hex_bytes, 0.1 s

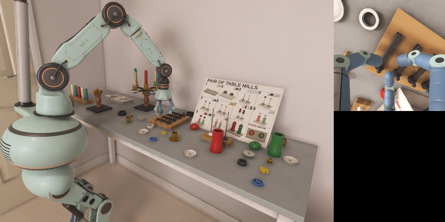R -12 403 1085, 0 100 0, 63 0 78, 27, tips 0 -22 133, 19 11 133, -19 11 133. Base. Camera 475, 1 33 94, 100 -3 0

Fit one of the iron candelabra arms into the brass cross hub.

8027FF873800800800CED800800800800800800800800800800800800
